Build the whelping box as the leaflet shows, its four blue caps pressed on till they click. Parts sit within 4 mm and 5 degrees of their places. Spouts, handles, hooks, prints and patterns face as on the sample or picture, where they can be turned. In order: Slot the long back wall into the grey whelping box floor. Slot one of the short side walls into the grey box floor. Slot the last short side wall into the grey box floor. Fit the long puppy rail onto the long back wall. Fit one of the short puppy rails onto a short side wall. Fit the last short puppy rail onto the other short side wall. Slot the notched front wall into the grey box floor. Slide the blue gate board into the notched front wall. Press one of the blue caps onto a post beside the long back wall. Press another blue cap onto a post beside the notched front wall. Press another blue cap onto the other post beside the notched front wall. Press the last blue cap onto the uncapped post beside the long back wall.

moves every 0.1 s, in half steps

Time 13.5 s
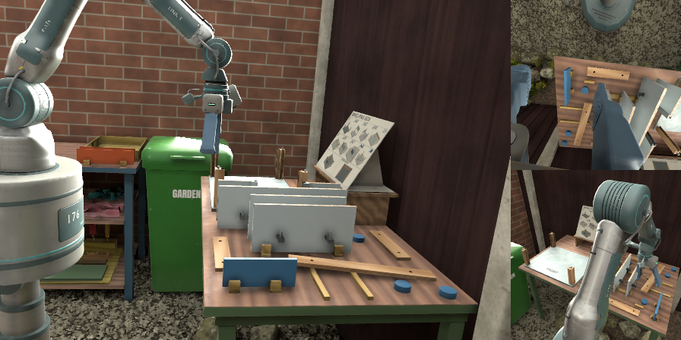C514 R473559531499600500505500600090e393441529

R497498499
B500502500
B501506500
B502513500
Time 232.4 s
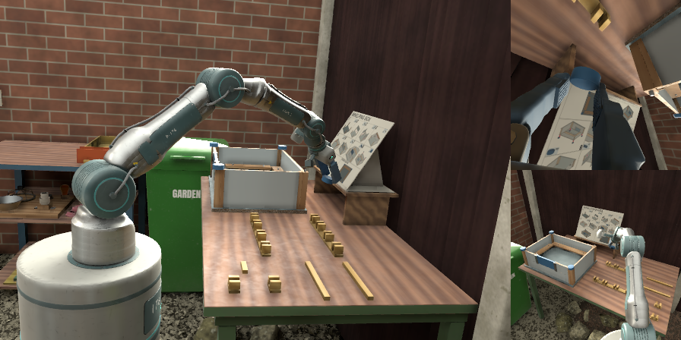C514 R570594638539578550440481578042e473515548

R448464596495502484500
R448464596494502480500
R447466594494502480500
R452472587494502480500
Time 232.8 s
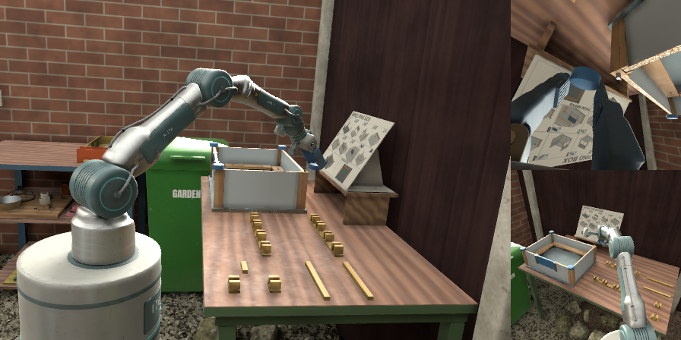C514 R560588658550574545439492579042e465516559

R459480577495502482500
R469492559497502485500
R477502539500502488500
R488506518
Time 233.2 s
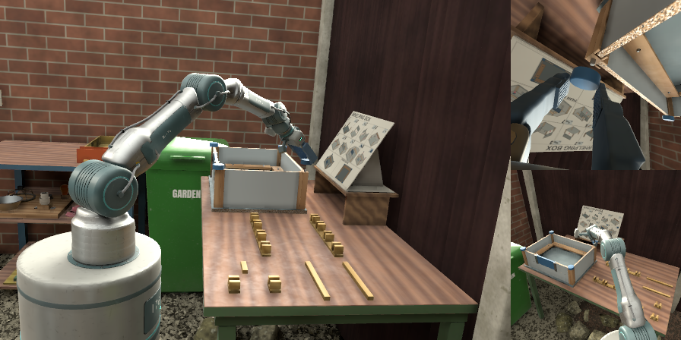C514 R554587669557570543440500580042e460519567

R492508505
hold
hold
hold
R499496498
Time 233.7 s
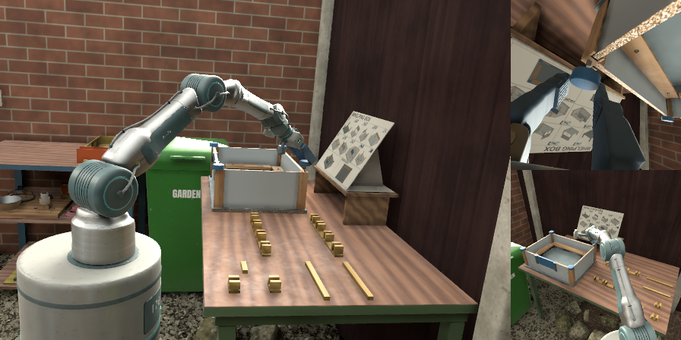C514 R554588670557570543440500580042e460520568

hold
R501502497
R501508497499500498500
R501514497
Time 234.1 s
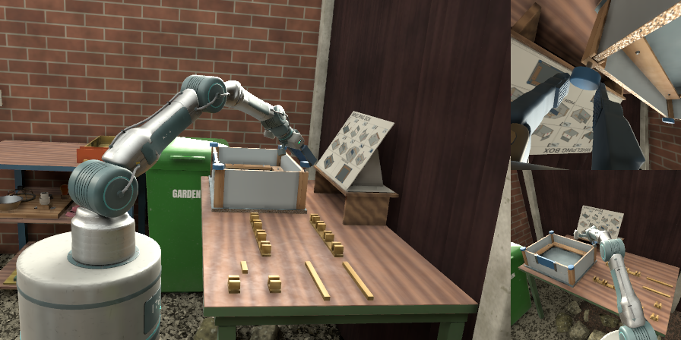C514 R554590670558570543440501580042e460521568

R501516497
R501516497
R501514497
R498514497
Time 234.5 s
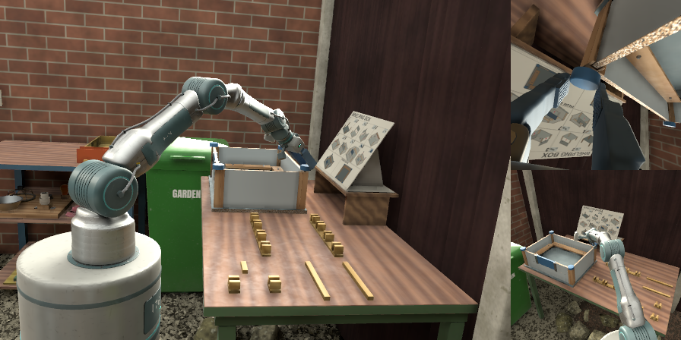C514 R554593670558570543440501580042e461522569

R498516497
R499516498
R498510497
R499512498
